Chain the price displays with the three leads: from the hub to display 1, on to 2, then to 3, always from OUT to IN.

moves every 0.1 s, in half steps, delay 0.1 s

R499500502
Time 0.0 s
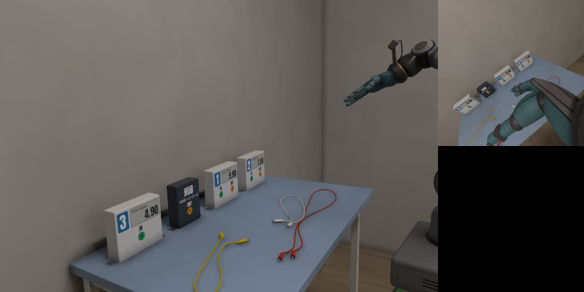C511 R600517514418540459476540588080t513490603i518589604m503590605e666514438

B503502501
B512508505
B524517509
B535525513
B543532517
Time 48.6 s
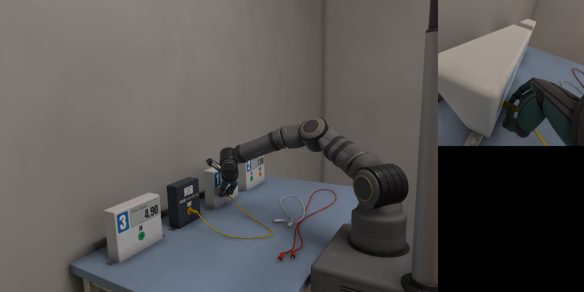C511 R496614580456588517563517576005t510526589i515551592m506538553e570546518

Rt502492501i499510499m500499505
Rt503496501i499507500m500500505
Rm500500505
Rt502500500i500499500m499500505
R501494498i500499500
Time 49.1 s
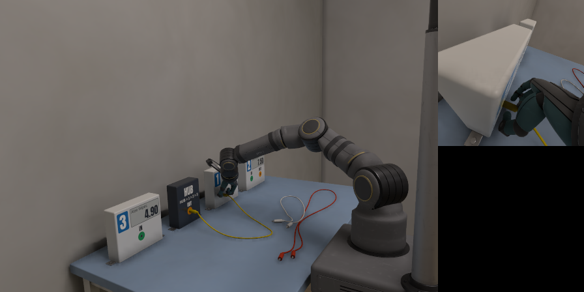C511 R496614580456588517563517576014t513521590i514558592m505537560e570547518

R503488500t501500500
R511476496505500504500m500500502
R520468490509496507500
R532462482519492512500
R538464474523490516500
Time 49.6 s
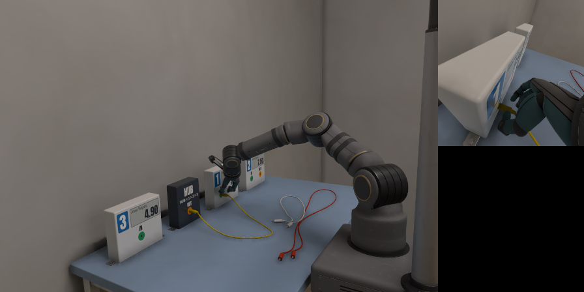C511 R500608578451584522560514579013t514521590i514558592m505537563e575540517

R535472474522490514500
R528480481516492512500
R516490490
hold
hold
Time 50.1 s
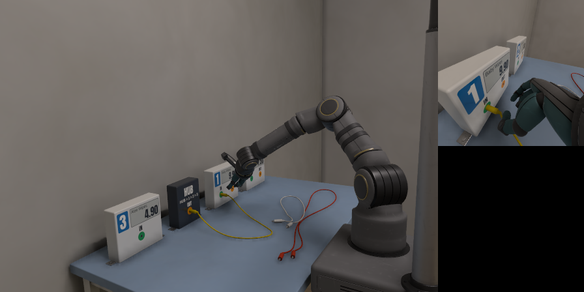C511 R505605574444578527555511583013t514521590i514558592m505537563e583530513

hold
hold
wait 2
B500504500
B499517500
B497533500
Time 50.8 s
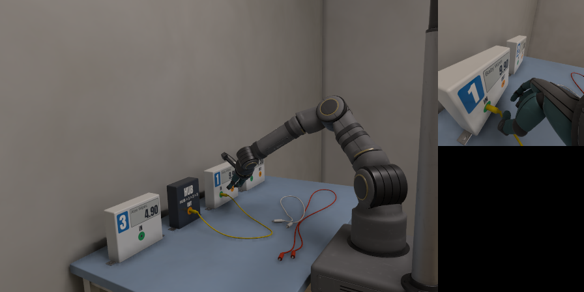C511 R503605572444578527555511583013t514521590i514558592m505537563e581530510

B496542499
B497541499
B498530500
hold
R503500505500500500500
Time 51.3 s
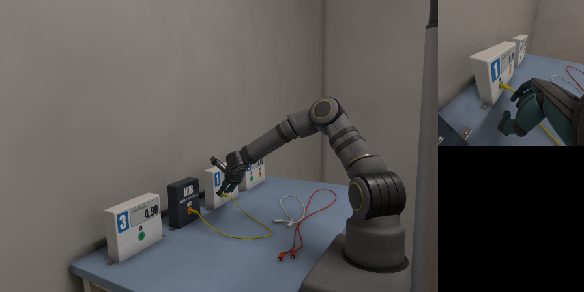C511 R495604557444578528555510583013t514521590i514558592m505537563e573530496

hold
hold
hold
hold
hold
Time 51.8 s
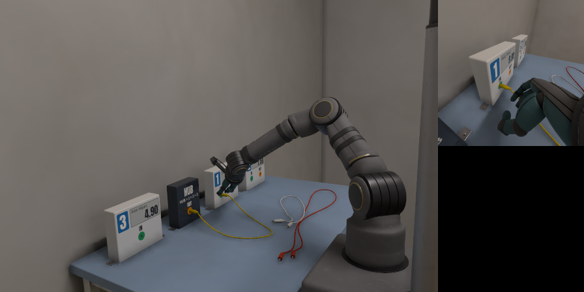C511 R496604558444578528555510583013t514521590i514558592m505537563e573530496

R511500496502498501500
R525502491505494504500
R549506483507486508500
R569508473510480510500
R592506463510474510500e570450456
R604506454509470507500e579454450
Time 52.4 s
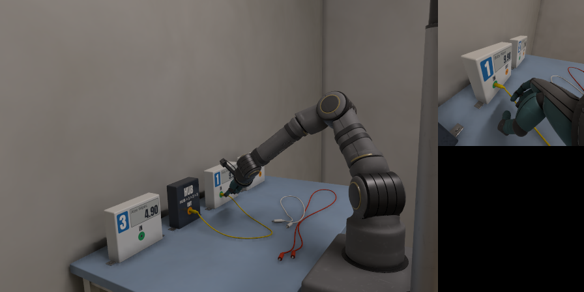C511 R507605553437573526545508589013t514521590i514558592m505537563e583523490

R611504452506468502500e583458443
R609504451504466495500
R606504456501466486500
R599508458500468477500
R591514462499470472500
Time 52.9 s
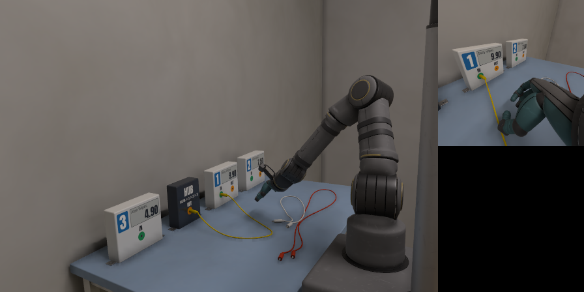C511 R532607542436576511521503598013t514521590i514558592m505537563e599514476

R584522464501472470500
R572526470501476470500
R560526476501480473500
R541520484500486480500
R526514490501490486500
